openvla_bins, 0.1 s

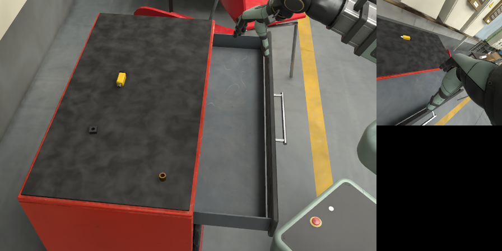R 178 -233 1178, 0 66 75, -63 -58 52, 96, tips 15 -12 123, 21 106 124, 4 106 125, -13 107 122. Camera 1032, 0 -66 -75

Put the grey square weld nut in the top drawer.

128 128 128 128 128 128 255 128 128 128 128 128 128 128 128 128 128 128 128
